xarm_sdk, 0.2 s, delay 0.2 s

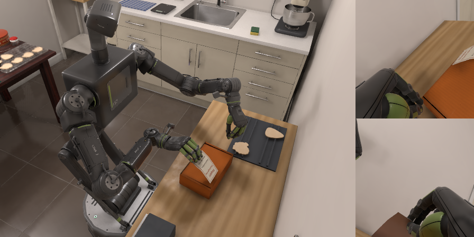R 507 -74 164, 88 -12 -47, 46 -5 88, 0, tips 16 42 123, 22 52 125, 5 53 125, -12 49 121, -27 51 110. L 581 114 149, -14 -24 -96, -87 50 1, 0, tips 15 -41 124, 21 -51 126, 4 -50 125, -13 -51 121, -27 -52 110. Base. Camera 724 -776 1012, -30 68 -66, 90 43 3
right.set_servo_cartesian([507.5, -74.1, 164.0, 117.8, 0.9, 82.7])
right.set_gripper_position(0)
right.move_thumb(15.9, 41.5, 123.0)
right.move_index(21.6, 52.4, 124.6)
right.move_middle(4.6, 53.3, 124.5)
right.move_ring(-12.3, 49.0, 121.1)
right.move_little(-27.3, 51.2, 109.5)
left.set_servo_cartesian([581.5, 114.1, 148.6, 179.6, -16.1, -119.7])
left.set_gripper_position(0)
left.move_thumb(14.6, -41.1, 124.3)
left.move_index(21.3, -51.1, 125.9)
left.move_middle(4.0, -49.6, 125.1)
left.move_ring(-12.7, -50.9, 121.2)
left.move_little(-27.1, -52.5, 109.6)
base.move(0.0, 0.0, 0.0)

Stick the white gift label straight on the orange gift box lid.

right.set_servo_cartesian([510.8, -11.6, 152.1, 116.4, 0.6, 82.4])
right.move_thumb(16.5, 48.7, 120.6)
right.move_index(20.6, 46.2, 122.1)
right.move_middle(4.7, 50.1, 123.0)
right.move_ring(-12.3, 48.8, 121.1)
left.set_servo_cartesian([581.5, 114.6, 148.6, 179.6, -16.1, -119.7])
left.move_thumb(15.7, -44.8, 123.2)
left.move_index(21.1, -47.7, 124.7)
left.move_middle(4.0, -49.1, 124.8)
left.move_ring(-12.7, -50.7, 121.2)
left.move_little(-27.0, -52.4, 109.6)
base.move(0.0, -0.2, 0.0)
